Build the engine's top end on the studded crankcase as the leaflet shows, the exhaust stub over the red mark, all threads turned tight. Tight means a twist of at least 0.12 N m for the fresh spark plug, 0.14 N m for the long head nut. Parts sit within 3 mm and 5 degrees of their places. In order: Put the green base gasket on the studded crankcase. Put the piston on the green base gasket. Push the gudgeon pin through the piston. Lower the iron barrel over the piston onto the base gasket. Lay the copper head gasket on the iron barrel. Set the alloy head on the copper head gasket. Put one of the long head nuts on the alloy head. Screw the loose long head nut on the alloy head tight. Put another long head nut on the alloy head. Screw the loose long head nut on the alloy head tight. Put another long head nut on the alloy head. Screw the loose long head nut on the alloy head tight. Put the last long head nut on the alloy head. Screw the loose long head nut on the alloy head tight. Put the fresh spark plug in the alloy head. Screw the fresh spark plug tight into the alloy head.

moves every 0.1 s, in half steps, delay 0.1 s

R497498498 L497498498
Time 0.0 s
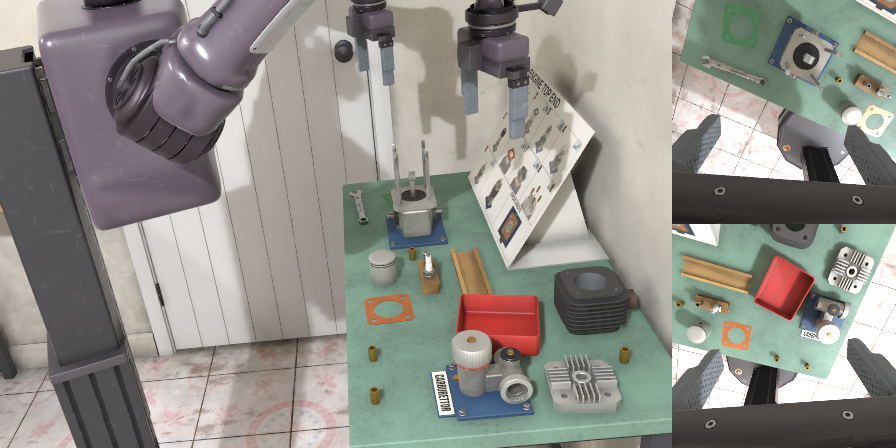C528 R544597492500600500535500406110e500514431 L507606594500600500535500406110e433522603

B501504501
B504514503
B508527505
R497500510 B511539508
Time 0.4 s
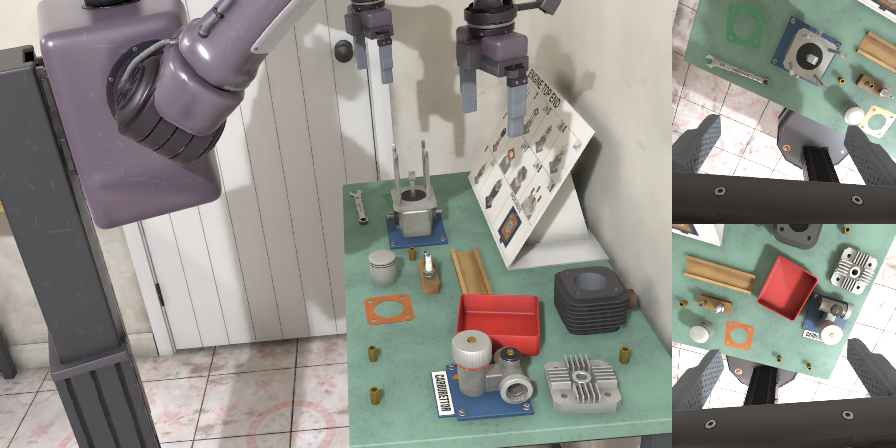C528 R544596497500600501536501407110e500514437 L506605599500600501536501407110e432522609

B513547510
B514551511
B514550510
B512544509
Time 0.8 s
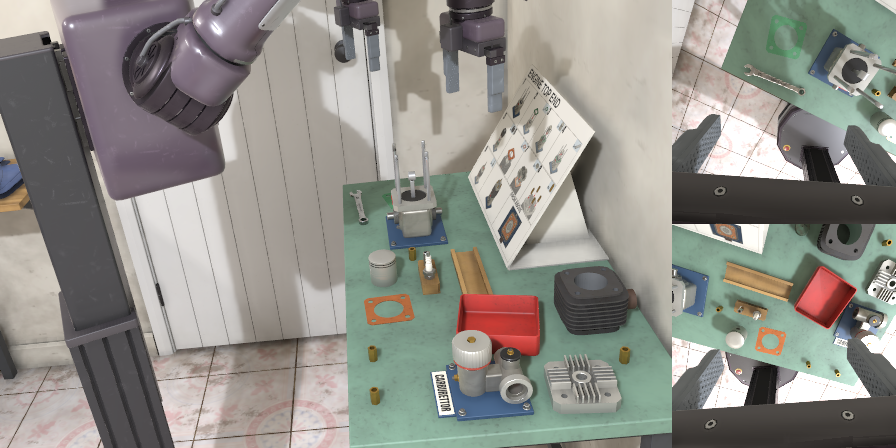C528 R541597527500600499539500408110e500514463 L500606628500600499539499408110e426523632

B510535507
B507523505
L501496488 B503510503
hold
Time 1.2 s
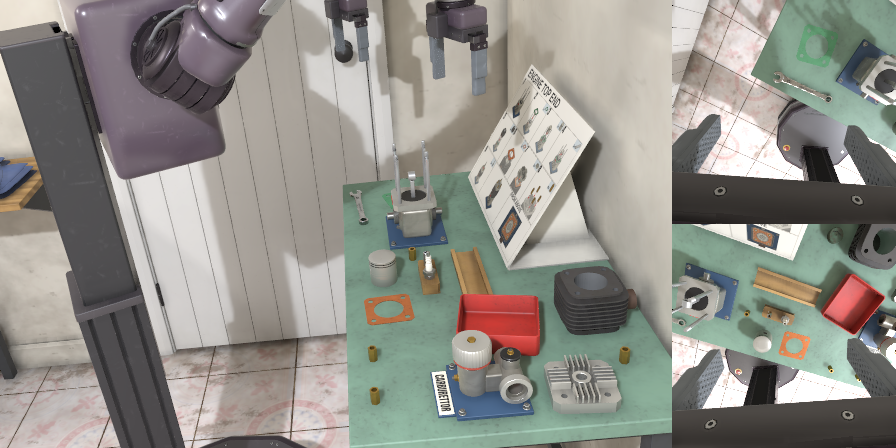C528 R539597541500600500541500409110e499514475 L496606640500600499541499409110e422522644

hold
hold
hold
hold
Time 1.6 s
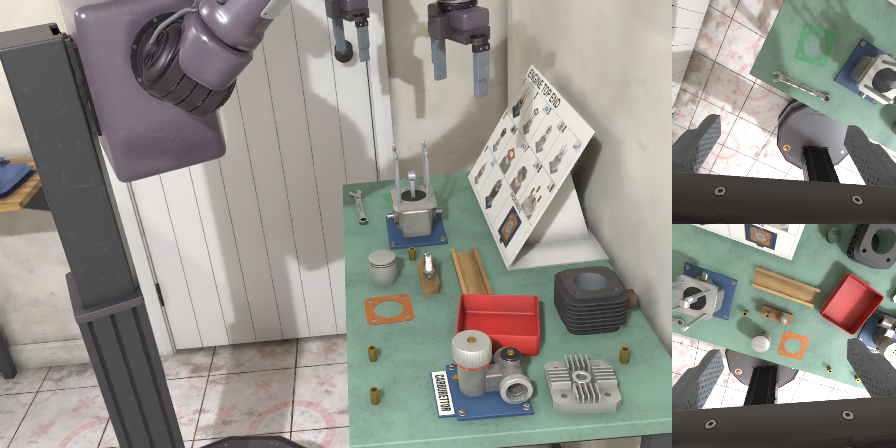C528 R539597538500600500541500409110e499514475 L497605638500600500540500409110e422522644

hold
hold
hold
hold
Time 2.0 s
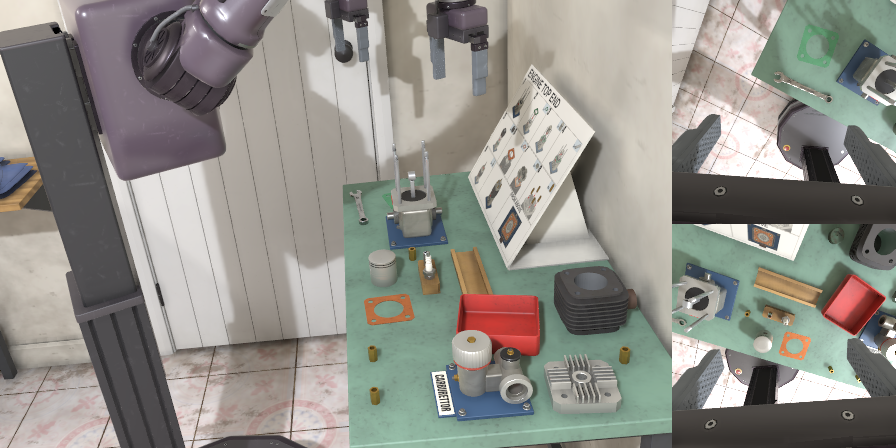C528 R539597540500600500541500409110e499514476 L496606640500600500541500409110e422523644

R499504487500494500500 L506506492500500500484
R500512480500488500500 L514522491500502500500
R502538470500480500500 L522554486500504500500
R503568462500472500500 L529582481500506500500
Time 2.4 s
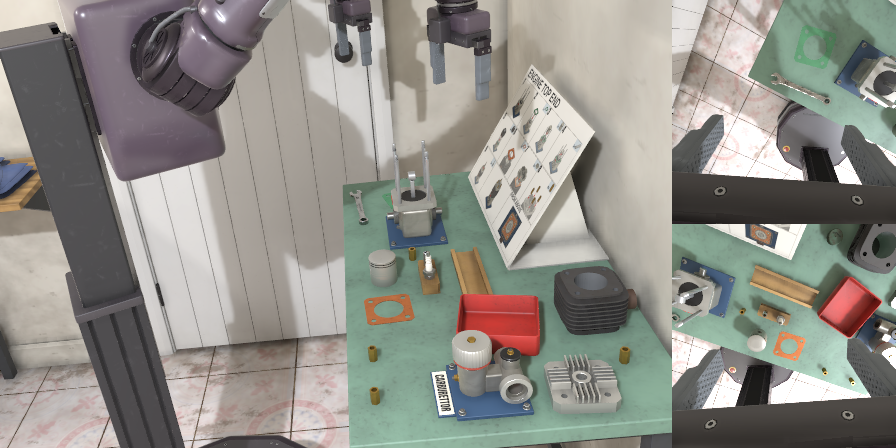C528 R540601536500600500549500413110e500515473 L499612638500600500539500408094e426525644

R505588456500462500500e526546467 L531600478500508500500
R503594455500456500500e530558465 L531608478501508498500e556562498
R502594457500456500500e533568465 L531610478501508498500e554580500
R501590461501458498500e528568471 L530612480501508498500e555582493
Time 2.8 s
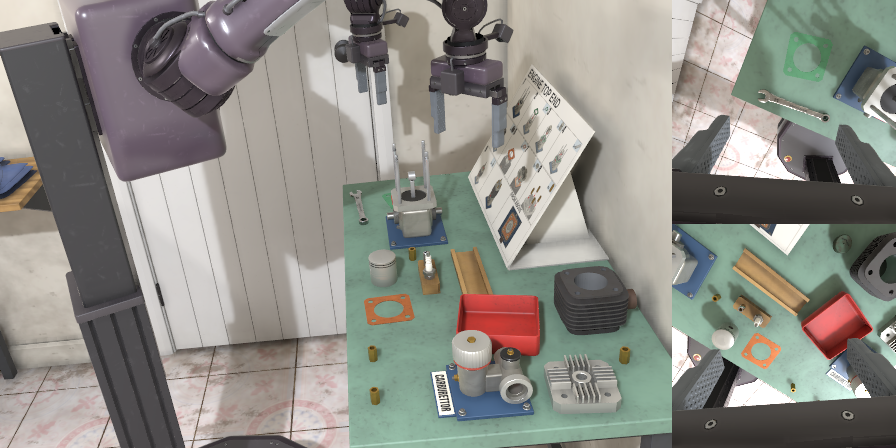C528 R541621527500600500573500432110e506527464 L507635633499600500534500406094e438538644

R501580468501466498500e522562476 L527612483501508498500e552578483
R499568474500472500500e517552487 L526610482501508498500e550582479
R499556482500480500500e514542495 L525608483498508499500e548578471
R498544489500486500500e512536497 L523606485498508499500
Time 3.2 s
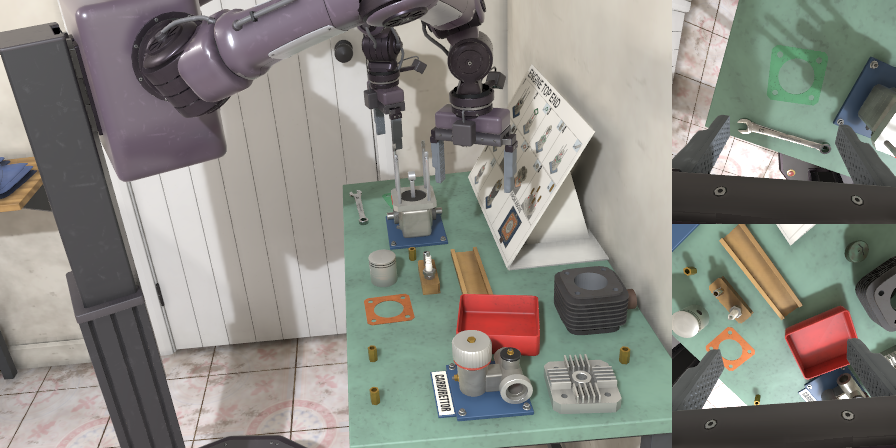C528 R542637521500600500586500450110e509539460 L513660629499600500528500404094e448555639

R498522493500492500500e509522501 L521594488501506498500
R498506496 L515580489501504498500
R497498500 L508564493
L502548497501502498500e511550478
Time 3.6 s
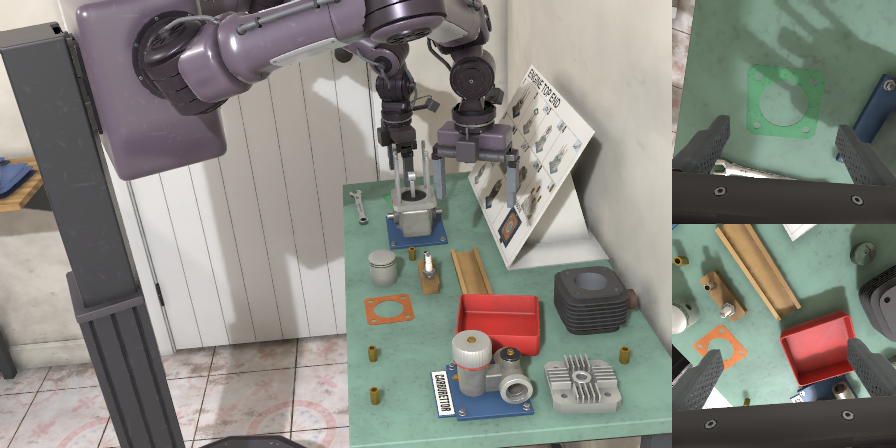C528 R542641520500600500588500453110e510541459 L517679627499600500525500403094e455568632

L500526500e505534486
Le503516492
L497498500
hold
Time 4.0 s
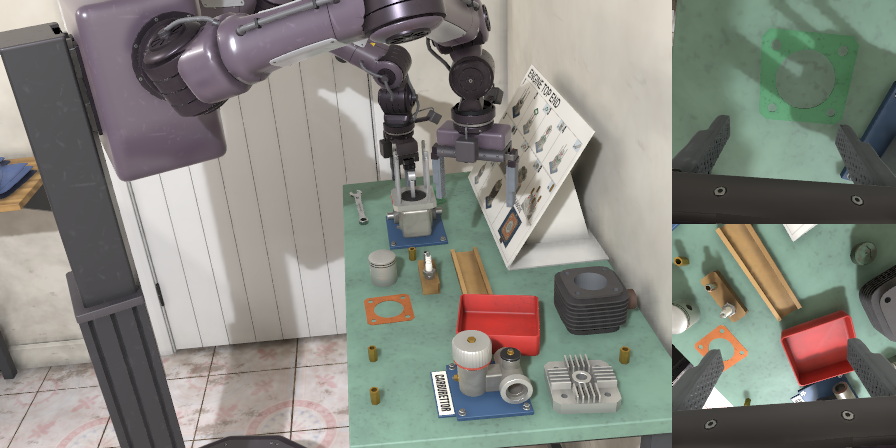C528 R542640520500600500588500453110e510541459 L518683627500600501524501403094e455572631

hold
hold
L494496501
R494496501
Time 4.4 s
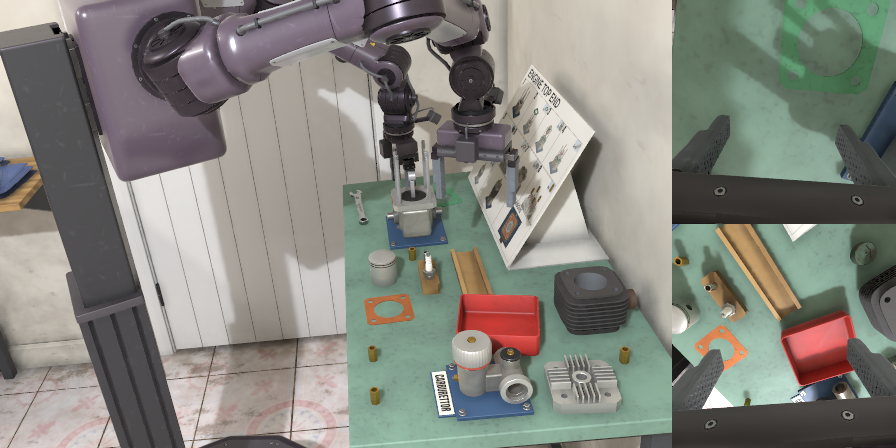C528 R542641520500600500588500453110e510541459 L518683627500600501524501403094e455571632

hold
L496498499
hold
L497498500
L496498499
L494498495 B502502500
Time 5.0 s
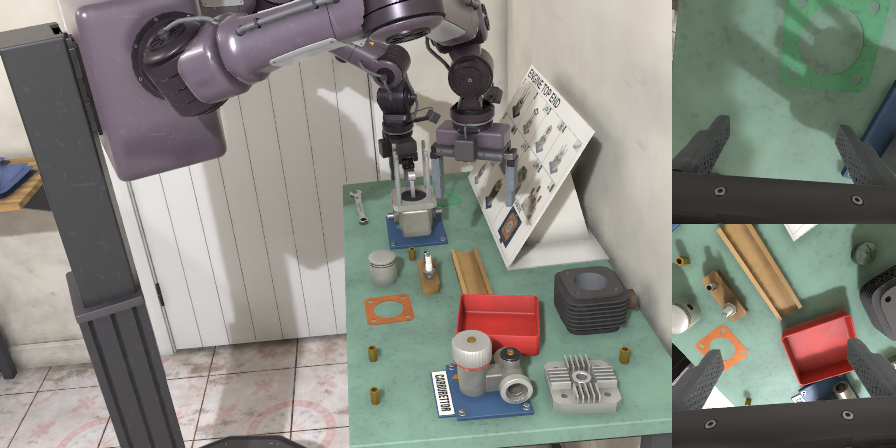C528 R541640520500600500588500453110e510541459 L517682627500600501524501403094e454571632

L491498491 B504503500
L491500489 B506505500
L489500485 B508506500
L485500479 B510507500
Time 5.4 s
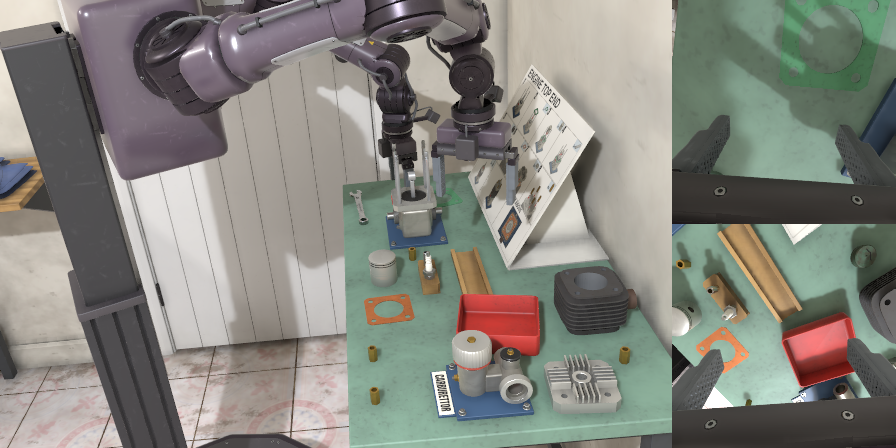C528 R542640522500600500588500453110e511541462 L517682627500600501524501403094e455571636

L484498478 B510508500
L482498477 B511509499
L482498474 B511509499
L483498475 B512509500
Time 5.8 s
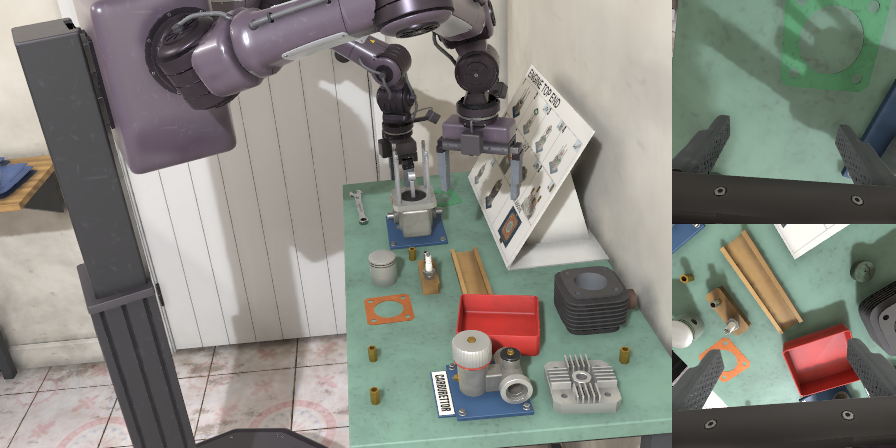C528 R545640527500600500588500453110e514541467 L517682627500600501524501403094e457571642

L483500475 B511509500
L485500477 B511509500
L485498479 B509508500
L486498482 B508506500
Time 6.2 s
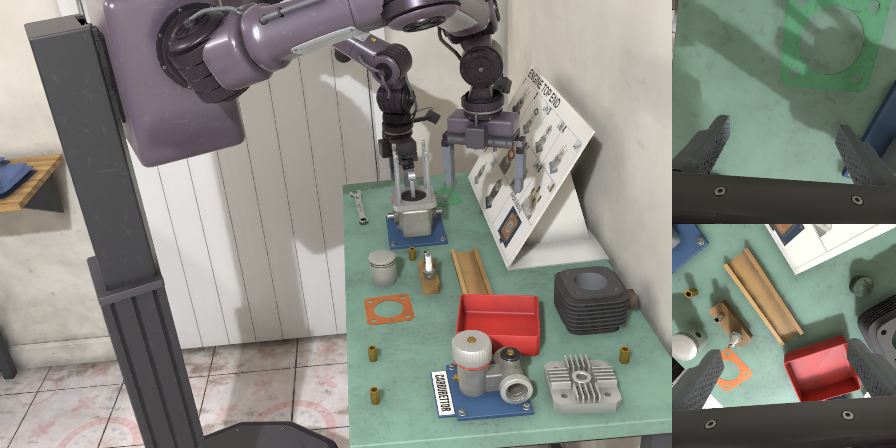C528 R548640533500600500588500453110e517541472 L517682627500600501524501403094e459571649

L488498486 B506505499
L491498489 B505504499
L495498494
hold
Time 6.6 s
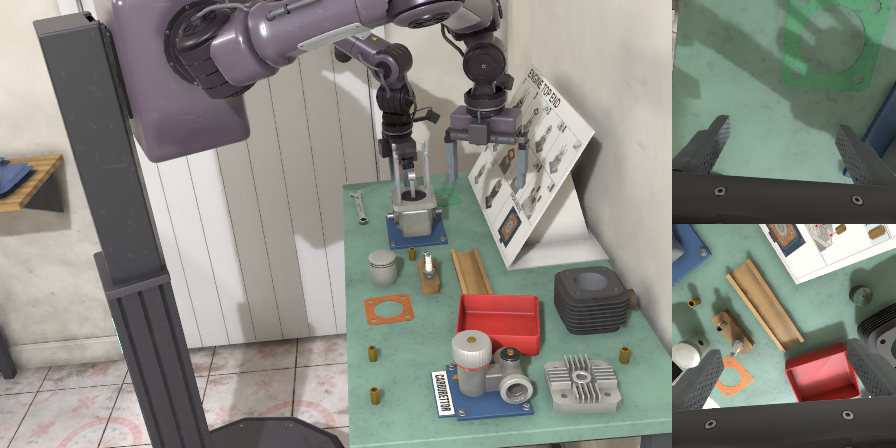C528 R550640536500600500588500452110e518541474 L517682627500600501524501403094e460571651

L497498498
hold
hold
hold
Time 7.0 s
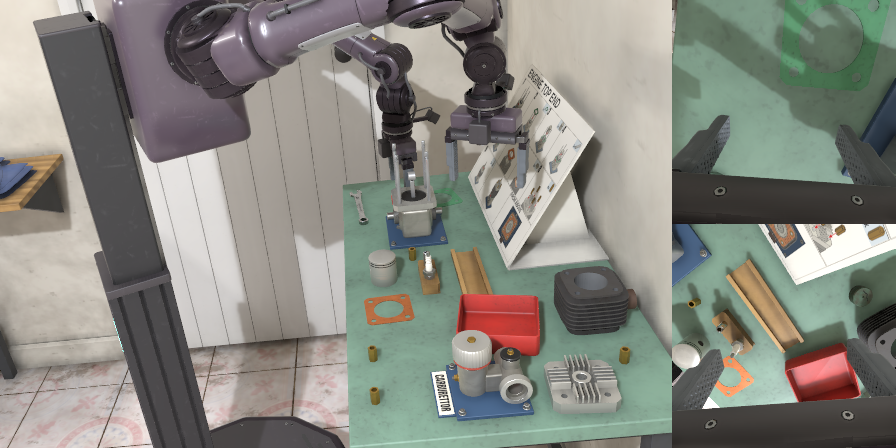C528 R549640535500600500588500452110e518541474 L517682627500600501524501403094e460571651

R492488484 L508482499
R484482464 L524464495
R475506440 L548464488
R468536422 L568478485
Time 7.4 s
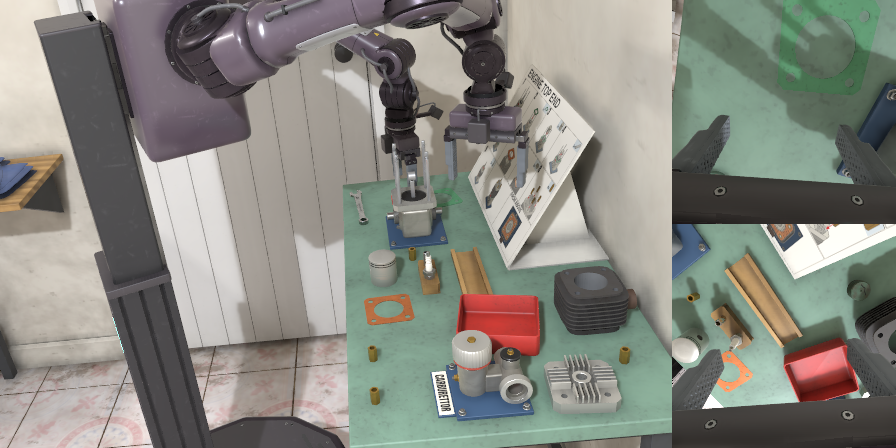C528 R548638530500600500588500453110e515542467 L521678626500600500524500403094e463569648

R470554422e478544439 L575498483
R475560435e481546451 L567514487500498500500
R481556454e488540472 L542528493
R486544475e495536484 L516534499
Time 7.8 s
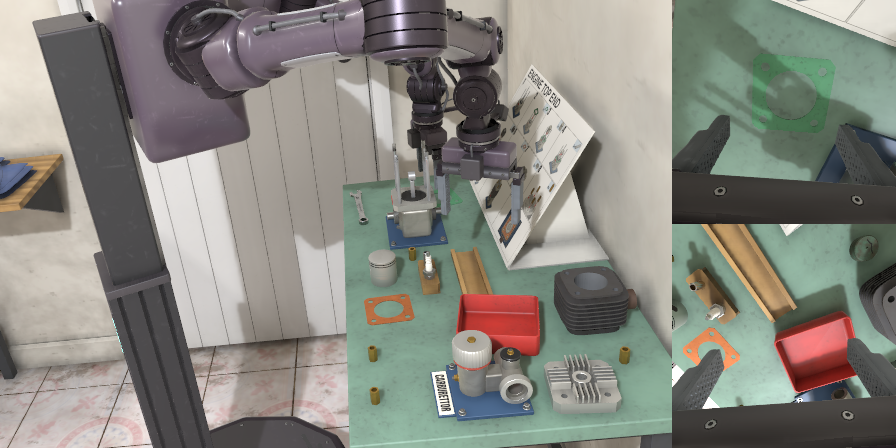C528 R542651514499600500588501452110e510551455 L537679623499600500524500403094e472574632

R490524490e501520498 L500524503
Re503506502
hold
hold
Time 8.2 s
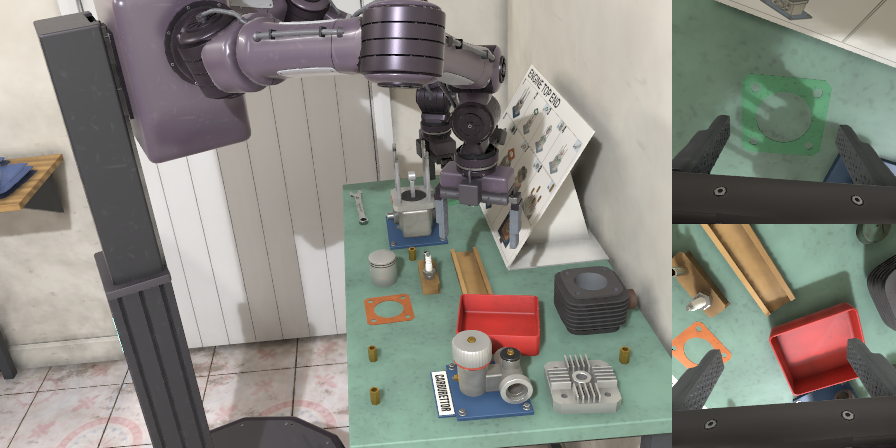C528 R541655512500600500588500453110e509554453 L538683623500600500524500403094e473577630

hold
hold
L494514501
L494528501498500499500
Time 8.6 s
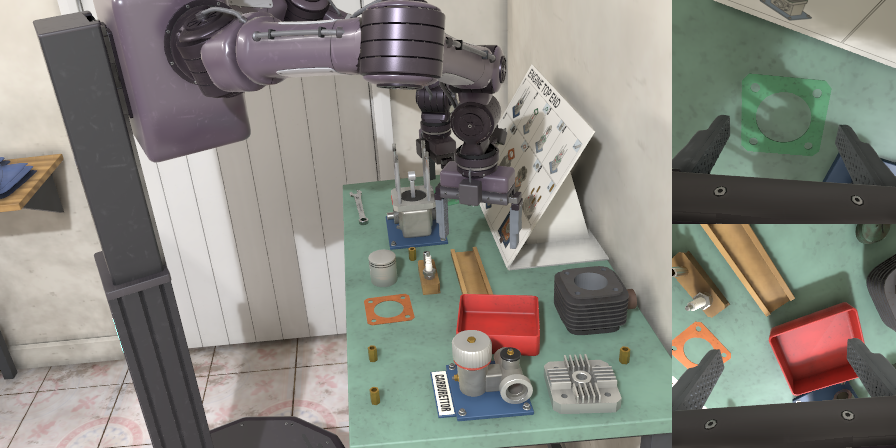C528 R541655512500600500588500452110e509554453 L538683623500600500524501403094e473578629

L493528500
L494520501
L496514499
L496508499
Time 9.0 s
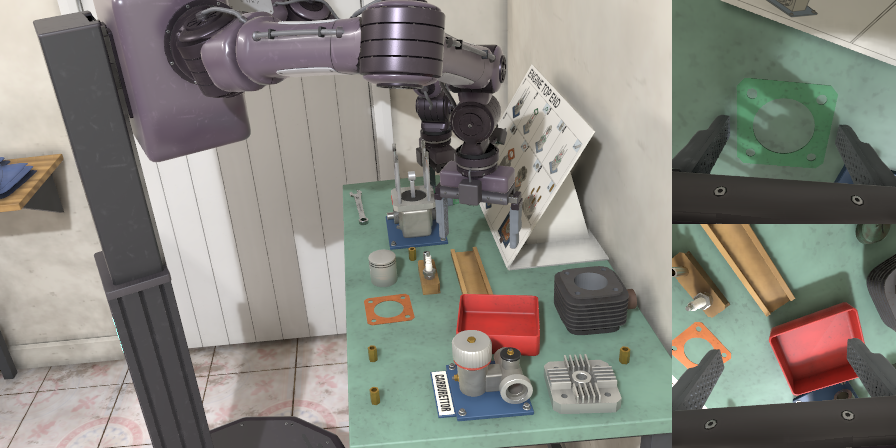C528 R541655512500600500588500453110e509554453 L538690623500600500524500403094e473582626

hold
L494502501
hold
hold
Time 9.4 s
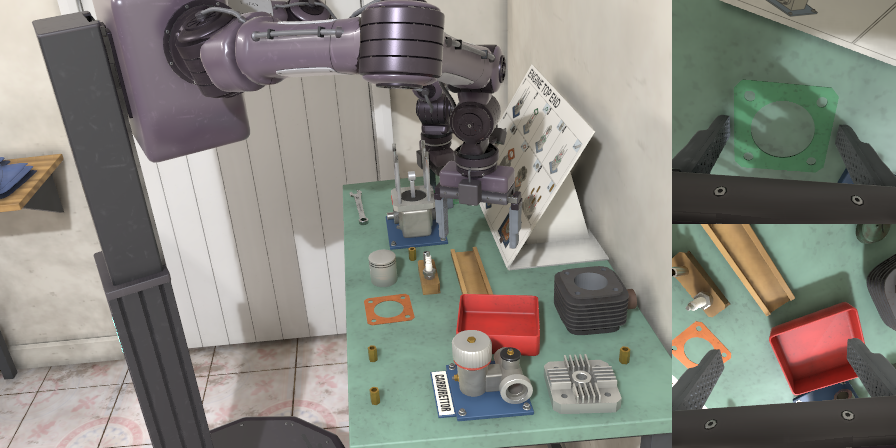C528 R541655512500600500588500453110e510554453 L538690623500600500524500403094e473582626

L494502501500500500497
hold
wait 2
L494502501500500500497
hold
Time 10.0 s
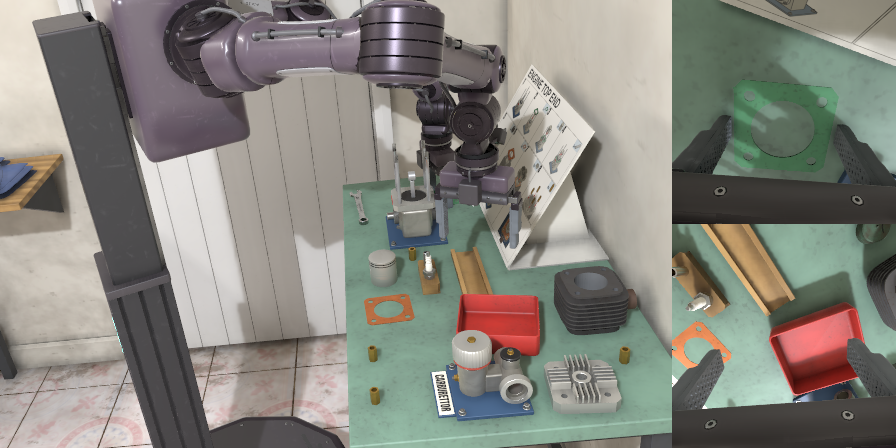C528 R541655512500600500588500453110e510554453 L538690623500600500524500403088e473582625

L493502502500500500497
hold
hold
hold
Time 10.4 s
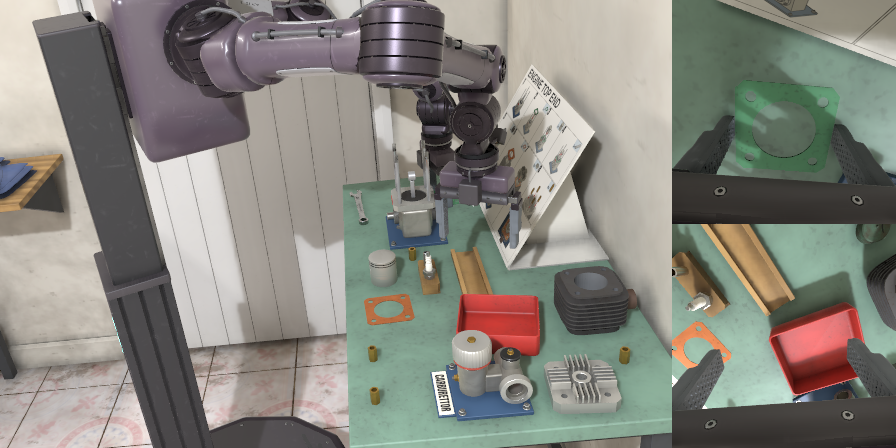C528 R541655512500600500588500453110e510554453 L538690623500600500524500403086e473582625

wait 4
L494500501
L494498501
L493494500
L494488501
L493482502
L494480501
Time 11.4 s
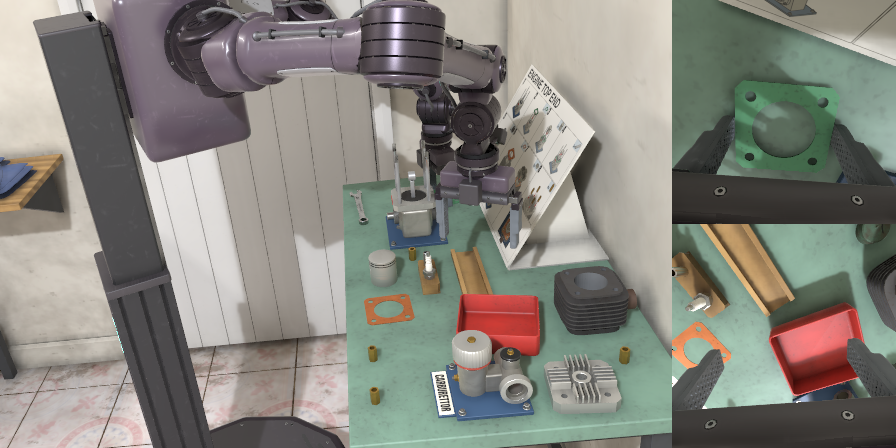C528 R541655512500600500588500453110e509554453 L538689623500600500524500403086e473581627

L496476499
L494476501
L496484502
hold
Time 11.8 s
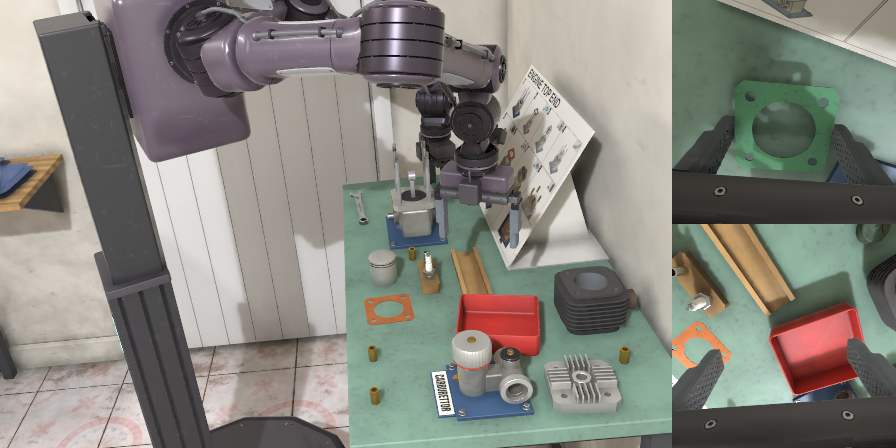C528 R541655512500600500588500453110e509554453 L538684623500600500524500403086e472578630

L496498499
hold
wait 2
L493498500
hold
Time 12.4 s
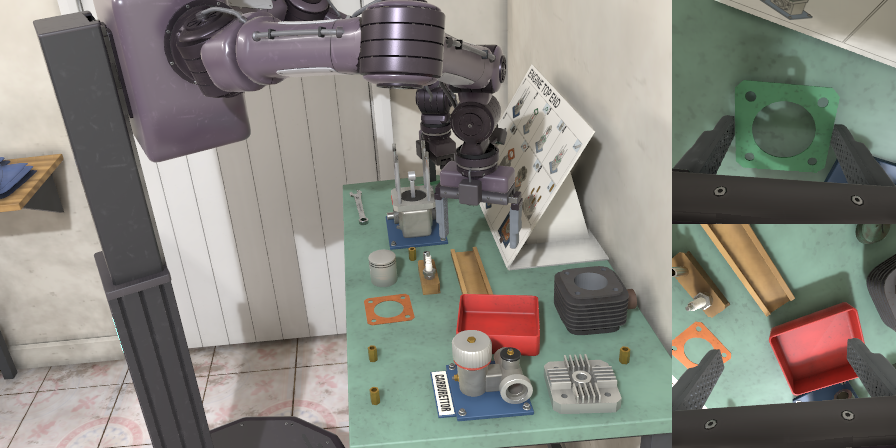C528 R541655512500600500588500453110e509554453 L538684623500600500524500403086e472578630

hold
hold
L497476500500502500500
L497450498
L502428494500504500500e502452511
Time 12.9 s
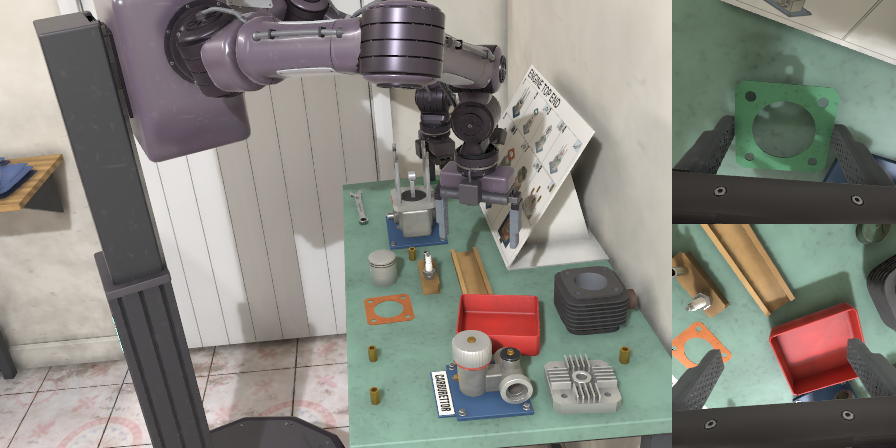C528 R541655512500600500588500453110e509554453 L538681623500600500523500403086e472574632

L505418486500506500500
L511412478500508500500
L516412467500508500500
L518418459500508500500
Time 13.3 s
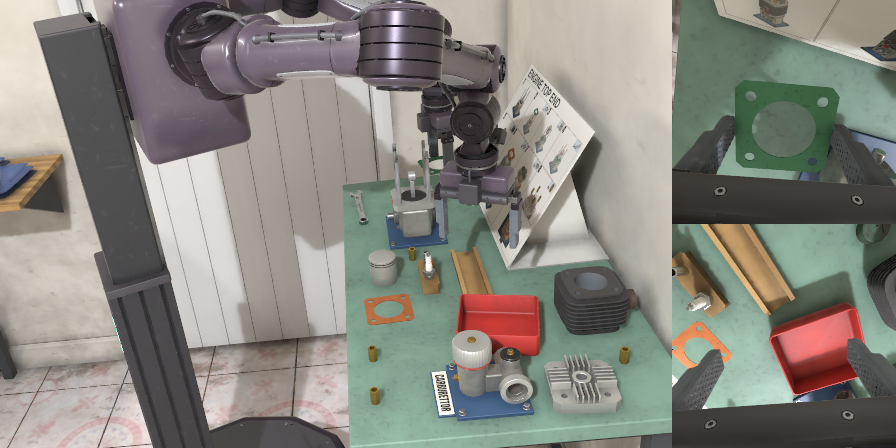C528 R541655512500600500588500453110e509554453 L541663619500600500519500402086e473563633

L520420453500508500500
L516424445499510502500
L510430438499510502500e515464449
L495436432500508500500e509456457
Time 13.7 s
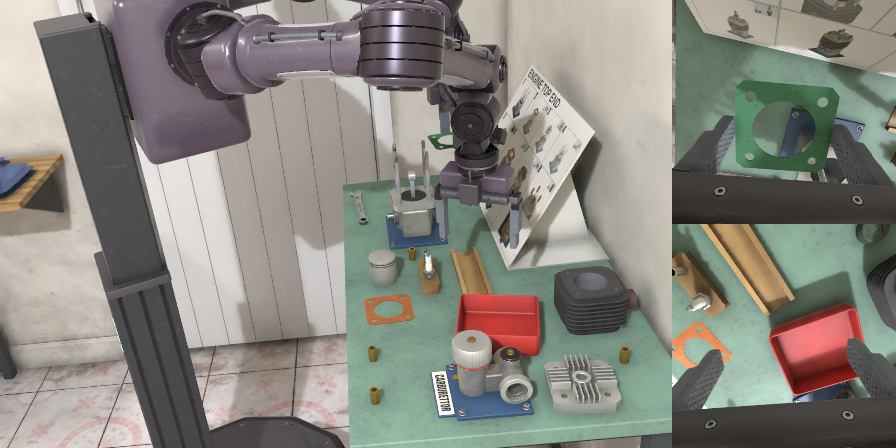C528 R541655512500600500588500452110e509554453 L546646607500600500512500401086e476554624

L479442430500508500500e500450473
L454456437500508500500e490452500
L432470448500508500500e484460523
L417486464499508502500e480474537
